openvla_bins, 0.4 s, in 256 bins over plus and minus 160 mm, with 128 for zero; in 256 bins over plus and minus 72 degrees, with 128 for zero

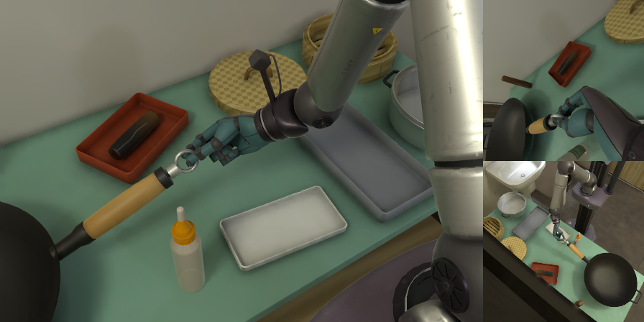R -86 -7 781, -81 58 -9, -27 -23 94, 0, tips 14 41 123, 22 50 125, 7 50 125, -10 40 58, -21 41 53. Base. Camera 1620, 1 -67 -74

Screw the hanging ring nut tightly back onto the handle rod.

128 129 128 84 159 124 1 128 128 128 128 128 128 128 128 128 128 129 127 128 129 126 128 128 128
